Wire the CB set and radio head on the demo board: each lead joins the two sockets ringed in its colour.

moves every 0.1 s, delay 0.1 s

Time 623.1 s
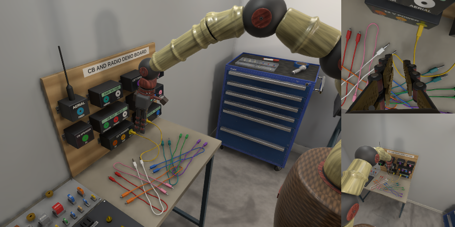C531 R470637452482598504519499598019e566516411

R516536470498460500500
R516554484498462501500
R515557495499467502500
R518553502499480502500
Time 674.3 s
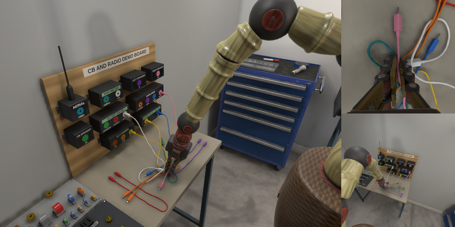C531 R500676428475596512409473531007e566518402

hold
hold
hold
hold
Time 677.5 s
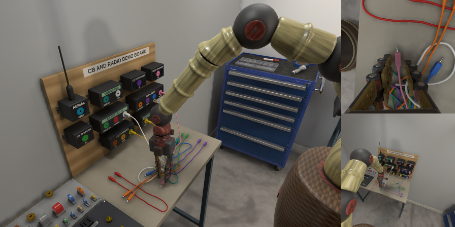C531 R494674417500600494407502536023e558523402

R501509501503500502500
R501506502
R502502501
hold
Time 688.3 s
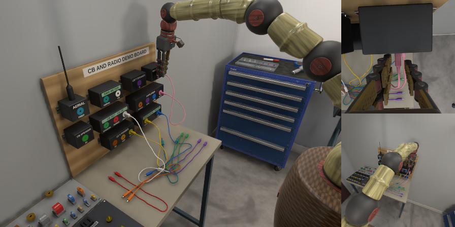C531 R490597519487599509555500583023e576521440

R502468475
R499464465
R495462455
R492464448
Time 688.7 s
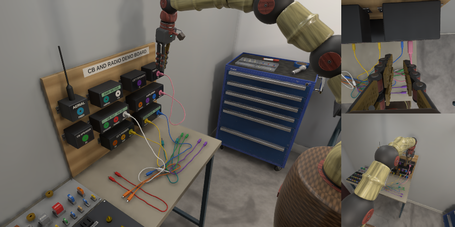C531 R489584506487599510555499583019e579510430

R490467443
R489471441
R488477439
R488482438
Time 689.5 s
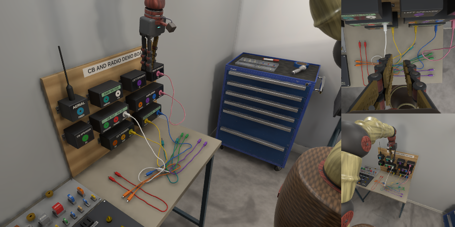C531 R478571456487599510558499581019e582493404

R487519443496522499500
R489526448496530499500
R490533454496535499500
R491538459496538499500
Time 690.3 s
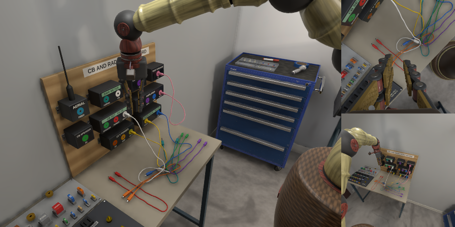C531 R469601422500600508600500501019e568503393

R498555490500539499500
R500556495501540499500
R501556500501540498500
R502556504502539498500
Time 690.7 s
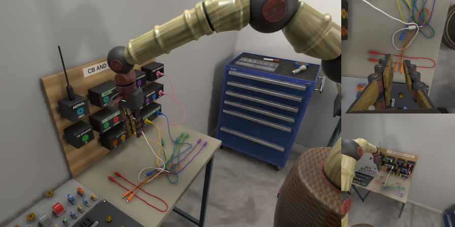C531 R468625419508599507585497447019e558515393

R503557509503538498500
R504556512504537498500
R505556516504533499500
R506556520503527499500
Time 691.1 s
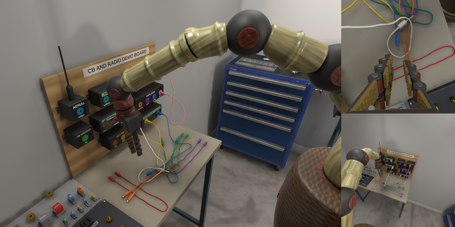C531 R468649424515599506548498412019e549530398

R507553521502518500500
R508547520502509500500
R507536517501503501500
R505524512
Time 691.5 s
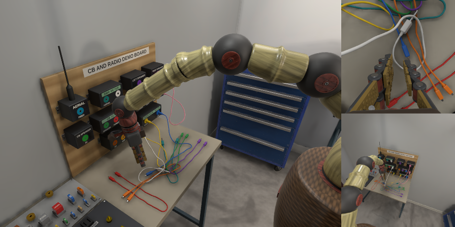C531 R471670432517598505532499405019e545544404

R503511506
R503503502
hold
hold
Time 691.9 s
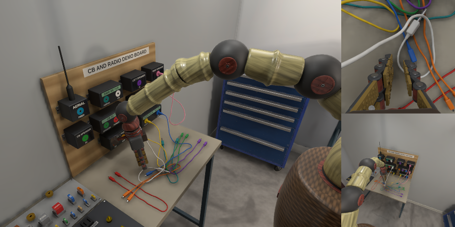C531 R471673434516599505532500405019e545546405

hold
hold
R501498501
hold
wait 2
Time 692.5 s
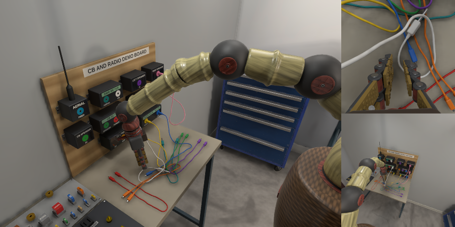C531 R471673434516599505532500405019e544546405

R502500500
R503503500
R504507499
R505509500
R504509500
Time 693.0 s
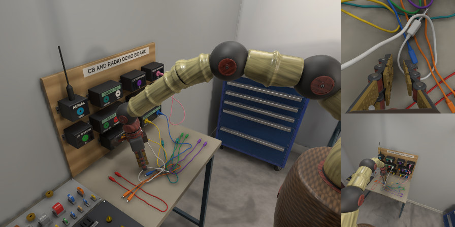C531 R472676434516599505532500405019e544547405

R504506500
hold
R502499500
hold
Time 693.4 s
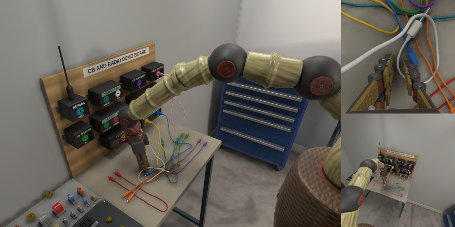C531 R472678434516599505532500405019e544548405

hold
R502498500500500500481
hold
hold
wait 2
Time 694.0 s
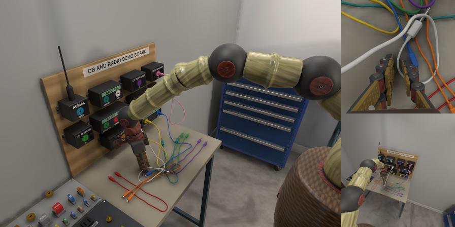C531 R472678434516599505532500405008e544548405

hold
hold
hold
hold
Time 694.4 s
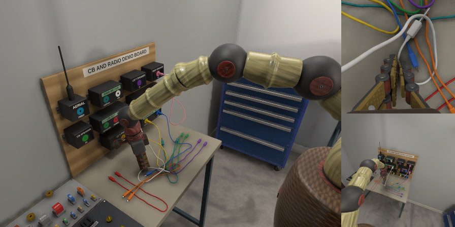C531 R472678434516599505532500405002e544548405

hold
hold
hold
R498495499
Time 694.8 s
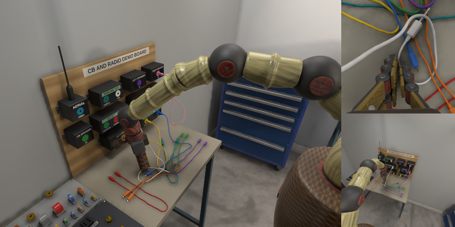C531 R472678434516599505532500405002e544548405

R494492497500499500500
R489489493500496500500
R486488490499490501500
R487489491497477502500
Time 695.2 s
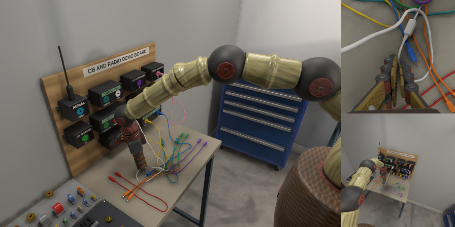C531 R468675431516599506538499408002e543549403

R491491494495466503500
R495494496495461503500
R495494496496460503500
R495496495497459502500
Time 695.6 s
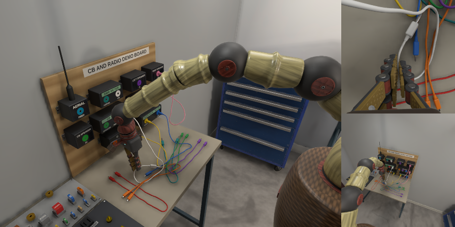C531 R464673429509599506579496439002e544546402

R494495495497459502500
R496497496498459502500
R495497496498459502500
R495497497499458502500
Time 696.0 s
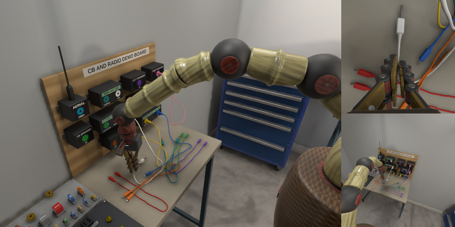C531 R461673427503600507600498492002e544543401

R495498498500458502500
R499502500501459502500
R502505502501460502500
R504506504502462502500
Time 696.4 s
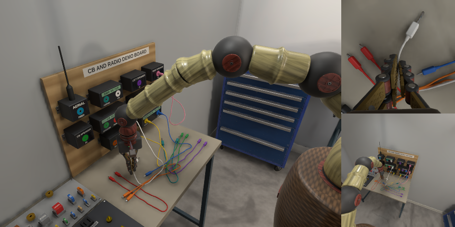C531 R460674427496600507587500549002e545542401

R505506505502466502500
R505508504501478501500
R503508503501490501500
hold
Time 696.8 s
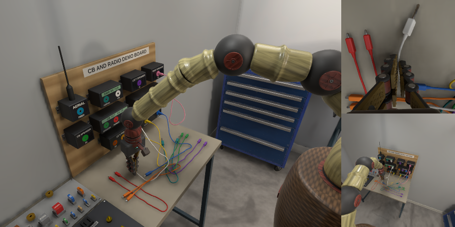C531 R461677429492599507567500574002e546542402

hold
R502498499500500500500
hold
R502498500
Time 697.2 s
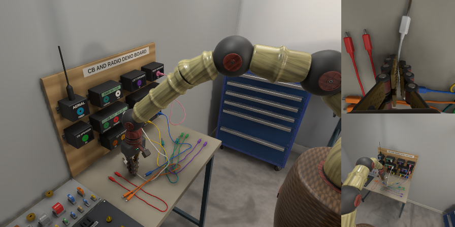C531 R461678429492599507566500575002e546542402

R501498501500500500521
hold
R502498500
hold
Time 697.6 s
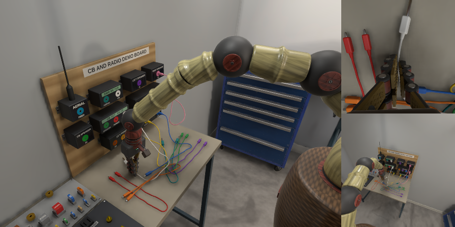C531 R461678429492599507566500575002e546543402

hold
hold
hold
hold
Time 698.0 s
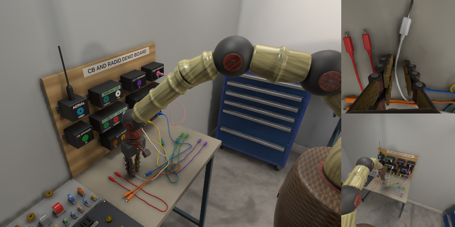C531 R461678429492599507566500575023e546543402

hold
hold
R502490499500498500500
R502481498500495500500
R502470494500488499500
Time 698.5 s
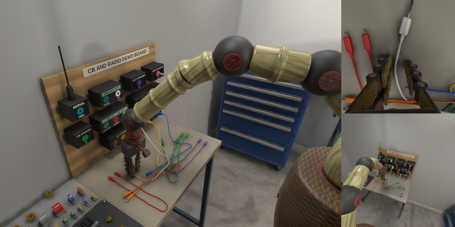C531 R461677428492599507565500576023e547540401

R502464488500479497500
R500460479501468496500
R499462472501461495500
R498467464500457495500
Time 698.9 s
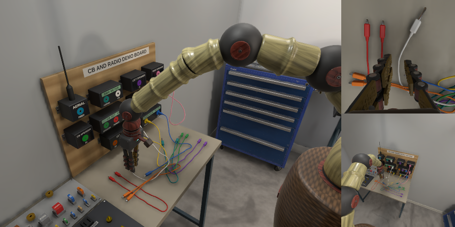C531 R461663422494600506535497594023e550531397

R497473459499456496500
R497482454499456496500
R498492453499457496500
R498509454499458496500
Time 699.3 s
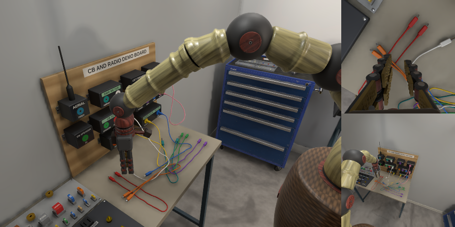C531 R459654405497600503474497596023e550528388

R498523460498461497500
R499535472498473498500
R500538485499486500500
R502532494
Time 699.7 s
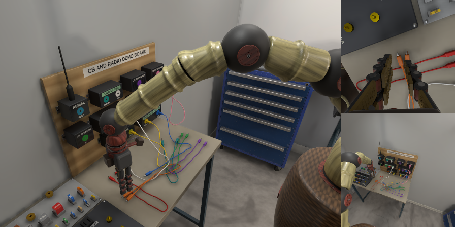C531 R458664391501600501433500575023e544536383

R503521498
R502509500
hold
hold
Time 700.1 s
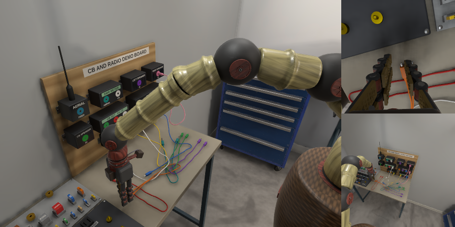C531 R458673390501600501432500573023e543540383

hold
R502501500
R502504501
R502508501
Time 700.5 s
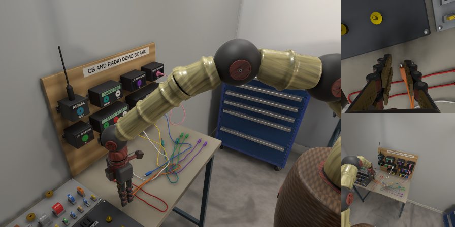C531 R458674390500600501432500573023e543541383

R501509501
R501509500
R501505499
R504501498
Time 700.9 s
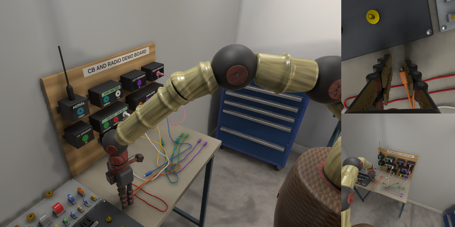C531 R458678390500600500432500573023e542544383

R507499497
R510498495
R511497493
R511498493
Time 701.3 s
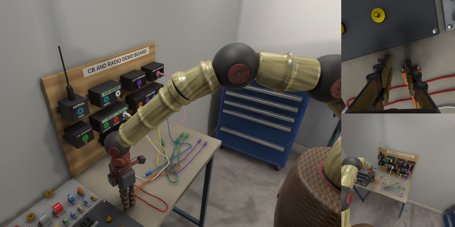C531 R461678388500600501432500573023e543541382

R509498496
R504494499
R502491503
R500488509
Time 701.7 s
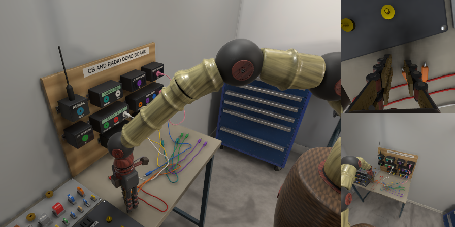C531 R463677387500600501432500573023e544539381

R499488516499499501500
R497489521496499504500
R496491523492500508500
R496494523491500509500
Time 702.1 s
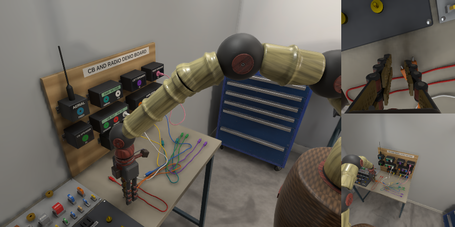C531 R461674394495600495431500573023e546537388

R497495522492500509500
R498497517495500506500
R499497511497500504500
R500498505
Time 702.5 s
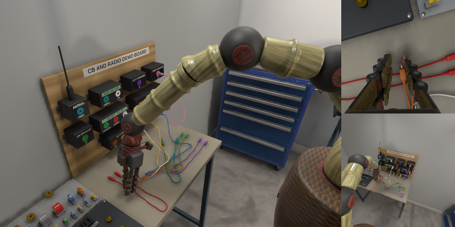C531 R460673401486598487431500573023e548535394

hold
hold
hold
hold
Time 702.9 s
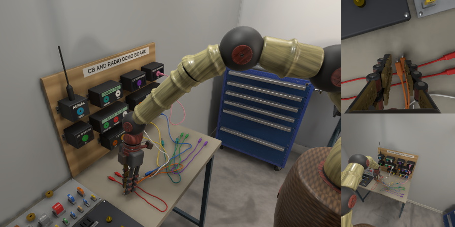C531 R459673402485598487431500573023e548535395

R501498502501499500500
R501499505501497500500
R501501508502493499500
R501504510503490499500
R501508508503491500500
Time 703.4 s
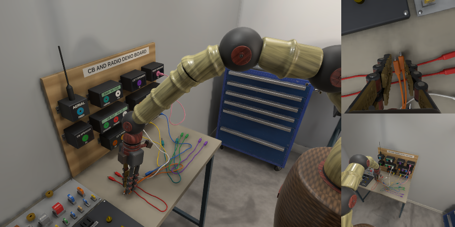C531 R459674405487598488427499568023e547538396

R501510505502494500500
R502509502
R502510501501499500500
hold
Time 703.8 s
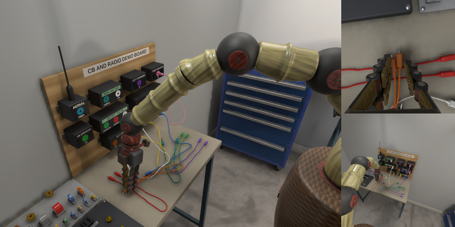C531 R459676406488599489422498562023e546540396

hold
hold
R505500499
R510491497501501500500
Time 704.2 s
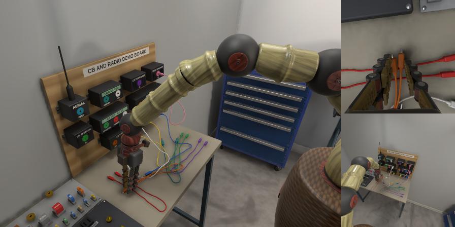C531 R459676406489599489422498562023e546540396

R519479490501502500500
R528466482501504499500
R536458473502506498500
R537455468503508496500
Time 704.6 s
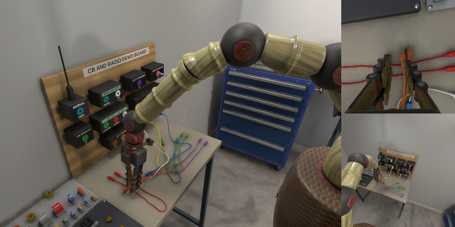C531 R467668402490599491424498565023e554526391

R526454466503509495500
R509457471502510494500
R480477488502510494500
R456500507503509495500
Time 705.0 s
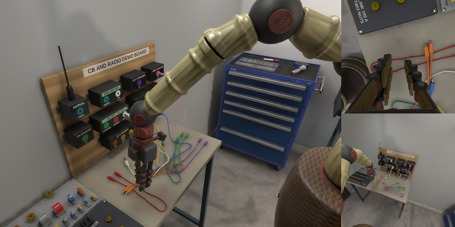C531 R475651389494600496433499574023e558516383

R447524521503508495500
R451534524502508497500
R464538521501505499500
R476534516
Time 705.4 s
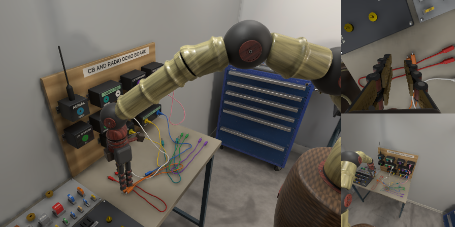C531 R456659395501600500441501581023e546534386

R488528510501501501500
R494521505
R498511501
hold
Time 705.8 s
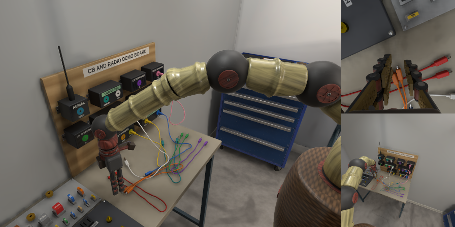C531 R449672400501600500443500582023e539550388

R501498500
hold
R502499501
hold
